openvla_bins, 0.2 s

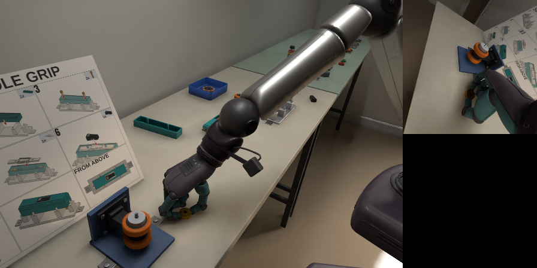R -37 172 615, -7 85 52, -90 17 -40, 10, tips 18 28 106, 18 64 107, 6 43 72, -10 40 64, -21 39 58. Base. Camera 1263, 7 -85 -52

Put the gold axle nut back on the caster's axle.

129 123 125 128 127 127 0 127 130 128 128 126 128 128 128 127 128 128 127 129 128 127 128 128 128
